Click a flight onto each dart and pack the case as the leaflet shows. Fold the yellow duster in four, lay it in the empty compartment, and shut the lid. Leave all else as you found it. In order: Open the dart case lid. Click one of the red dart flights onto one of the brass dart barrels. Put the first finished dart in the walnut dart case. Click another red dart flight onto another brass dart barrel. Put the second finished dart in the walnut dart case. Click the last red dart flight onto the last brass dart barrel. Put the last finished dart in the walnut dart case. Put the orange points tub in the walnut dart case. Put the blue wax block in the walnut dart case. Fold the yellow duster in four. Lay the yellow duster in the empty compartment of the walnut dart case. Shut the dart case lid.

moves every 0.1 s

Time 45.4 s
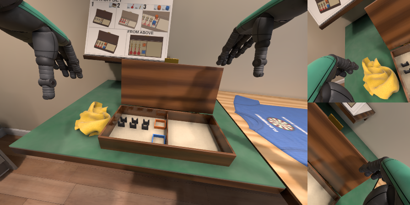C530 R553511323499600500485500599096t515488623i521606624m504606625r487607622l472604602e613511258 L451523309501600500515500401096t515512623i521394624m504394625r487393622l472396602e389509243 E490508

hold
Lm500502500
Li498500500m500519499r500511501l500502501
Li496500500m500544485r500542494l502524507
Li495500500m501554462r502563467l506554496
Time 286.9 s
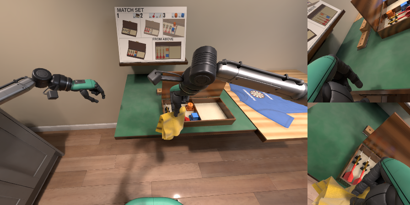C544 R522579319501597478492522597000t514536625i517550625m506545562r490543556l478542550e602541282 L428594356522597514419526448010t515471624i515435626m507457574r490460566l479461560e378548259 E500539

R547505486494501499500
R546506491495501499500
R546508495496500499500
R546510497497500499500
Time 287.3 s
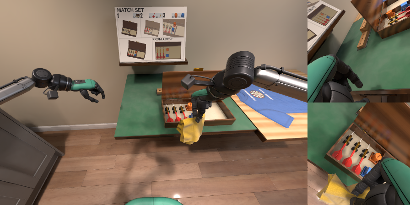C544 R542582316502596472493528596000t514536625i517550625m506545562r490543556l478542550e616540266 L428594356522597514419526448010t515471624i515435626m507457574r490460566l479461560e378548259 E500539

R546510498497501499500
R545510499497501499500
R545510499497500499500
R545510499497500499500
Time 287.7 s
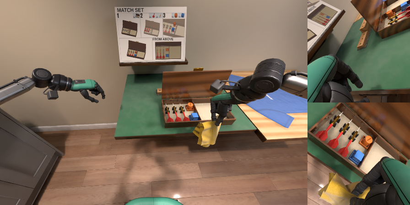C544 R559586315502595468493532594000t514536625i517550625m506545562r490543556l478542550e623538250 L428594356522597514419526448010t515471624i515435626m507457574r490460566l479461560e378548259 E500539

R545510499497501500500
R544511500498501500500
R541513504498501499500
R536515509
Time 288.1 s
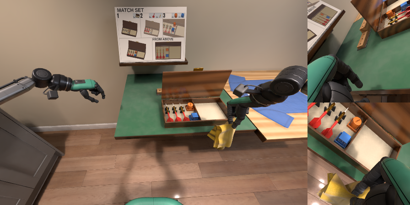C544 R579592316502593464495536593000t514536625i517550625m506545562r490543556l478542550e626535239 L428594356522597514419526448010t515471624i515435626m507457574r490460566l479461560e378548259 E500539

R523518517
R511520523501500500500
R502521526502500500500
R499519527503500500500
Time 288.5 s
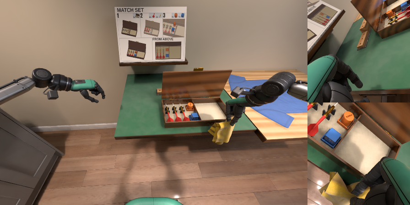C544 R584601325502594465495535594000t514536625i517550625m506545562r490543556l478542550e625538243 L428594356522597514419526448010t515471624i515435626m507457574r490460566l479461560e378548259 E500539

R498515528504500500500e494507521
R498511530506500500500
R498507531508500500500
R497506530509500500500
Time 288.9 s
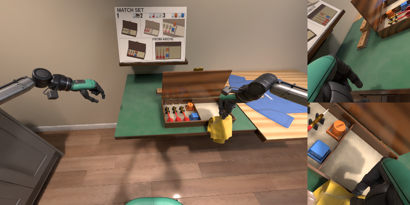C544 R583606338502596473495527596000t514536625i517550625m506545562r490543556l478542550e622541252 L428594356522597514419526448010t515471624i515435626m507457574r490460566l479461560e378548259 E500539

R498504530510500501500
R498505530511500501500
R498507528512500501500
R498509526512500501500
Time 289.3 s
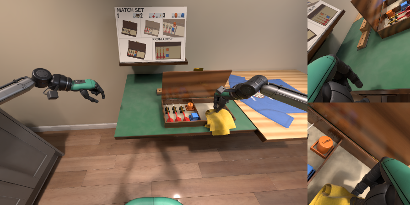C544 R583609352501599489494511599000t514536625i517550625m506545562r490543556l478542550e620544257 L428594356522597514419526447010t515471624i515435626m507457574r490460566l479461560e378548259 E500539

R498510524513500501500
R498512522513500500500
R498512520512500500500
R499513518512500501500
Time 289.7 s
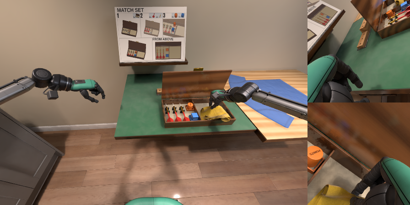C544 R582614362500600506494494600000t514536625i517550625m506545562r490543556l478542550e618548259 L428594356522597514419526448010t515471624i515435626m507457574r490460566l479461560e378548259 E500539

R499512517511500501500
R499511515510500501500
R499510514509500501500e496506504
R499508511508500501500
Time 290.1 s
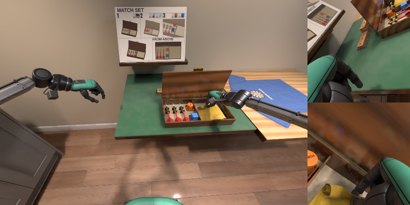C544 R582619369499598520494480598000t514536625i517550625m506545562r490543556l478542550e617552261 L428594356522597514419526448010t515471624i515435626m507457574r490460566l479461560e378548259 E500539

R500504507
hold
hold
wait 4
R500499500t503517494i502487494m500500503r500499502l500499501
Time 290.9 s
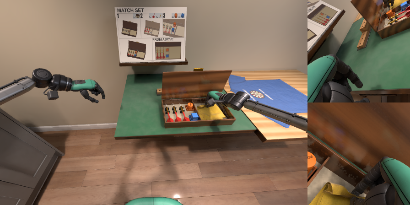C544 R581620370499597523494477597000t514536625i517550625m506545562r490543556l478542550e616553261 L428594356522597514419526448010t515471624i515435626m507457574r490460566l479461560e378548259 E500539

R500498500t502503498i499503499m500499506r500498506l501499503
Rt501493499i498514500m500499510r500499506l501498507
R500498500t502490500i498516500m500499508r500499504l500499505
R500496499t501490501i498514500m500499504r500500502
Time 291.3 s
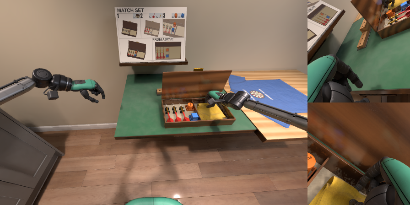C544 R582619370499597523494477597010t515529624i515564625m506543573r490541562l478540557e616552261 L428594356522597514419526448010t515471624i515435626m507457574r490460566l479461560e378548259 E500539

R500489497t500495500i499505500m500500502r500500502l500500502
R500480495t500499500r500500502
R497470494r500500502
R494461494i500499500l500500501
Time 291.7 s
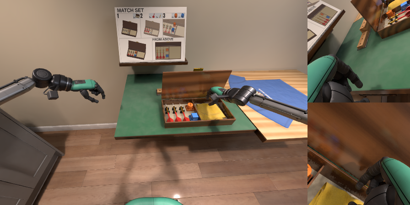C544 R581609368499597523494477597013t515527624i515567625m506543574r490541564l478540558e618549259 L428594356522597514419526448010t515471624i515435626m507457574r490460566l479461560e378548259 E500539

R489454494499500500500r500499501
R485450495498500500500r500499501l501500501
R484449495498500499500r500499501
R484449496498500499500
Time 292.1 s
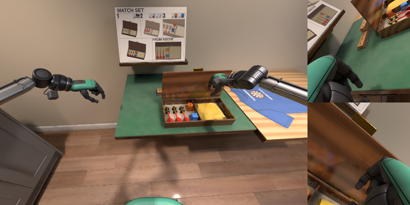C544 R575588366500598521494479598013t515527624i515566625m506543574r490540566l479540559e620544258 L428594356522597514419526448010t515471624i515435626m507457574r490460566l479461560e378548259 E500539

R483449498498500500500e497487510
R482450501498500500500e494487515
R480452508498500500500e488489524
R477456516498500500500
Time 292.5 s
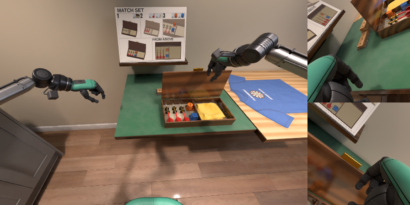C544 R566567368499598518495482598013t515527624i515566625m506543574r490540566l479540559e617539265 L428594356522597514419526448010t515471624i515435626m507457574r490460566l479461560e378548259 E500539

R475463526498500500500
R475473531
R482495528
R492515521500501500500
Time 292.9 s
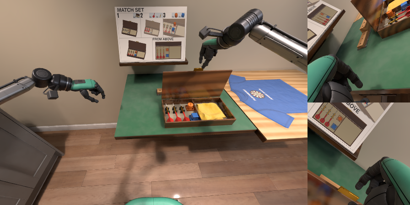C544 R558558378499599516494484599013t515527624i515566625m506543574r490540566l479540559e607537278 L428594356522597514419526447010t515471624i515435626m507457574r490460566l479461560e378548258 E500539

R498524513
R500521508
R500513504
hold
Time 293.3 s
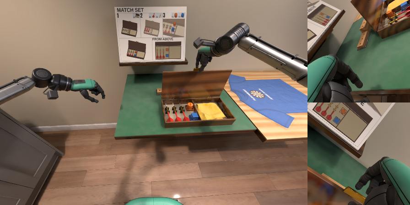C544 R557567383499599516495484599013t515527624i515566625m506543574r490540566l479540559e604540281 L428594356522597514419526448010t515471624i515435626m507457574r490460566l479461560e378548259 E500539

hold
hold
R502500488505500500500
R502502475509500500500
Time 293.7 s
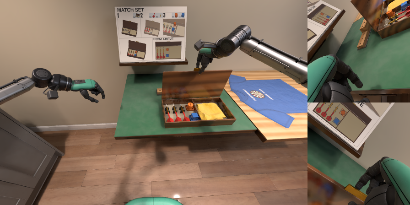C544 R558567380500598521495479598013t515527624i515567625m506543574r490540566l479540559e606540278 L428594356522597514419526447010t515471624i515435626m507457574r490460566l479461560e378548258 E500539

R503505463514500501500e531503462
R503507455516499501500
R502513453516499501500
R501518455515500502500
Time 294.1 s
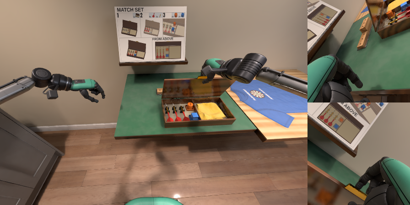C544 R558571363499590543495457590013t515527624i515567625m506543574r490540566l479540559e619542261 L428594356522597514419526448010t515471624i515435626m507457574r490460566l479461560e378548259 E500539

R501523458513500502500
R501527461511499501500
R502531465510499501500
R502534468510500501500t500501500
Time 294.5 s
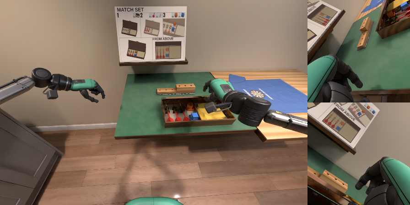C544 R559582347497581558496442581014t515526624i515567625m506543574r490540566l479540559e625541244 L428594356522597514419526448010t515471624i515435626m507457574r490460566l479461560e378548259 E500539

R502537472510500501500
R501539477510500501500
R501539482509500501500t500502500
R501536486509500500500
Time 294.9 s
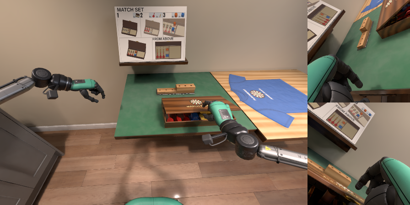C544 R560599337497572569496431572014t515526625i515567625m506543574r490540566l479540559e625544240 L428594356522597514419526448010t515471624i515435626m507457574r490460566l479461560e378548259 E500539

R501530490508500500500
R500524494506500500500t500503499
R499517496504500500500
R500511498503500500500
